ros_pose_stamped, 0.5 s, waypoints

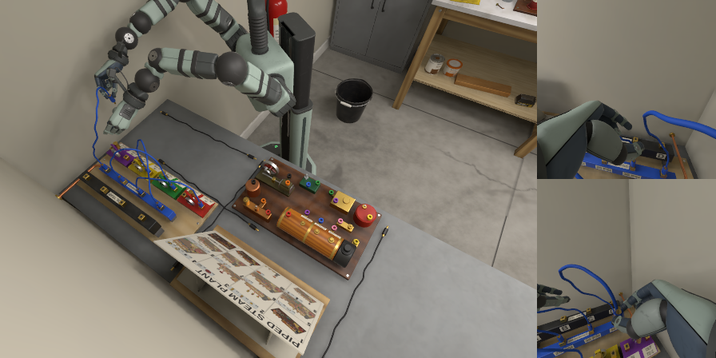R 624 19 331, 16 77 -62, 98 -20 0, 3, tips 13 29 104, 14 50 105, 6 38 52, -8 37 46. L 653 161 327, 70 -36 -62, -45 -89 0, 14, tips 13 -21 104, 13 -58 105, 5 -36 62, -9 -34 56. Base. Camera 409 938 994, -18 -49 -86, -91 41 -5
right_pose: {position: {x: 0.6238, y: 0.0189, z: 0.3310}, orientation: {x: -0.698, y: -0.569, z: -0.338, w: 0.273}}
right_gripper: {position: 0.0028}
right_thumb: {thumb_x: 0.0131, thumb_y: 0.0287, thumb_z: 0.1039}
right_index: {index_x: 0.0138, index_y: 0.0503, index_z: 0.1049}
right_middle: {middle_x: 0.0059, middle_y: 0.0377, middle_z: 0.0525}
right_ring: {ring_x: -0.0084, ring_y: 0.0367, ring_z: 0.0463}
left_pose: {position: {x: 0.6527, y: 0.1607, z: 0.3267}, orientation: {x: 0.877, y: -0.208, z: 0.421, w: 0.103}}
left_gripper: {position: 0.0138}
left_thumb: {thumb_x: 0.0126, thumb_y: -0.0209, thumb_z: 0.1042}
left_index: {index_x: 0.0128, index_y: -0.0582, index_z: 0.1051}
left_middle: {middle_x: 0.0055, middle_y: -0.0363, middle_z: 0.0622}
left_ring: {ring_x: -0.0086, ring_y: -0.0335, ring_z: 0.0556}
base: {forward: 0.0000, left: 0.0000, turn_left: 0.000}

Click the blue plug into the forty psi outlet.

right_pose: {position: {x: 0.6226, y: 0.0260, z: 0.3310}, orientation: {x: -0.697, y: -0.573, z: -0.337, w: 0.270}}
right_gripper: {position: 0.0000}
right_thumb: {thumb_x: 0.0141, thumb_y: 0.0386, thumb_z: 0.1010}
right_index: {index_x: 0.0151, index_y: 0.0404, index_z: 0.1017}
right_middle: {middle_x: 0.0058, middle_y: 0.0378, middle_z: 0.0525}
right_ring: {ring_x: -0.0083, ring_y: 0.0363, ring_z: 0.0466}
left_pose: {position: {x: 0.6515, y: 0.1678, z: 0.3267}, orientation: {x: 0.876, y: -0.207, z: 0.423, w: 0.104}}
left_gripper: {position: 0.0140}
left_thumb: {thumb_x: 0.0126, thumb_y: -0.0210, thumb_z: 0.1042}
left_index: {index_x: 0.0127, index_y: -0.0578, index_z: 0.1051}
left_middle: {middle_x: 0.0054, middle_y: -0.0364, middle_z: 0.0626}
base: {forward: -0.0159, left: 0.0267, turn_left: 0.218}
